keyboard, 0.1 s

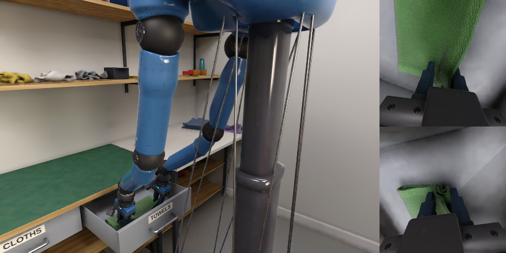R -166 703 1090, -20 97 17, 75 26 -60, 30. L -307 703 914, -20 96 17, 75 26 -60, 30. Base. Camera 1383, 0 25 97, 100 -1 0

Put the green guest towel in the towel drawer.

R> d2 r1 s2 k1 l1 L> d3 r1 s2 k1 l1 z3
